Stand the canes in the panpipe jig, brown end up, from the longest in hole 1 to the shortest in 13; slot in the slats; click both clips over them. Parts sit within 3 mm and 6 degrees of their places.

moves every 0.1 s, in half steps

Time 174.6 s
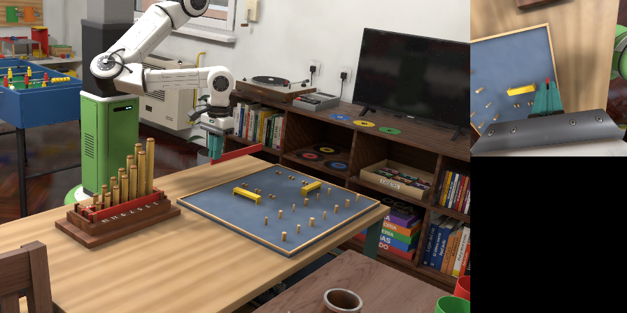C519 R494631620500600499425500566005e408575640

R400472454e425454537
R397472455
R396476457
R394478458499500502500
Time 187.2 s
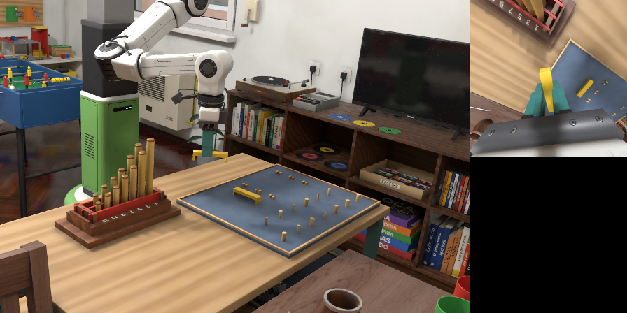C519 R487613575500600500501500600019e417564624

R408488438500528500500e466482513
R406492441500528500500e470486513
R404498443499528502500e473486512
R400506448499528502500
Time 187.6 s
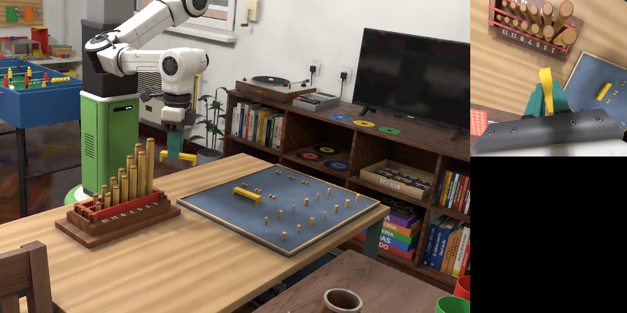C519 R467612563500600500521500598019e410560627

R401512450500528500500
R399520456498530499500
R399526462497530501500
R399532467499528502500e485498512
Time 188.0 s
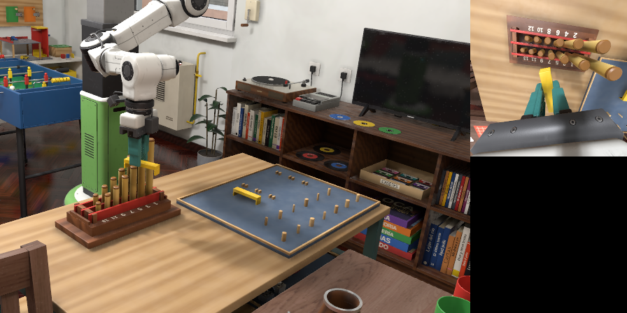C519 R446616553500600500542500591019e406561630

R400538471500528500500e488498509
R401544475500528500500e492502510
R405552481500528500500
R420564486499524502500
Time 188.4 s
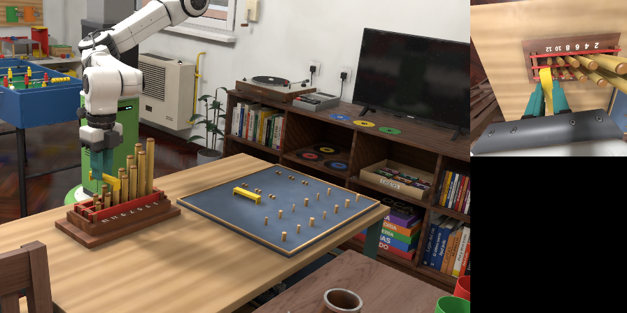C519 R425625548501600501559499581019e405561631

R437572493497518501500
R463562496
R487546500
R500524500499500502500
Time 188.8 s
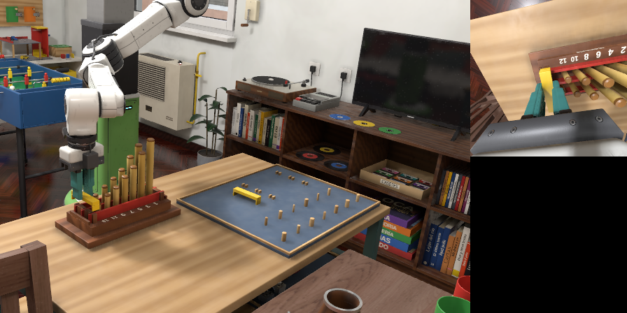C519 R416638547500600500565500576019e408565631

hold
hold
R502500501
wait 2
R500502500
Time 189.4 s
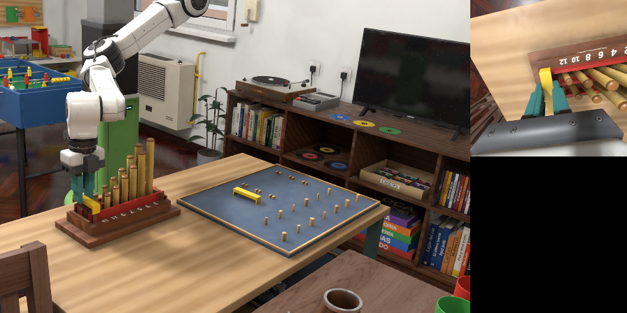C519 R416639547500600500566500575019e408566631

R500506500503502499500
R500510500
R500510500500500500500
R500512500
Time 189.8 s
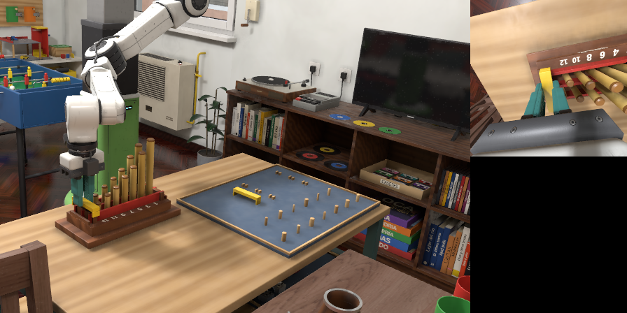C519 R416641547500600500566499575019e410566630

R500510500
R500506500
hold
R500500500
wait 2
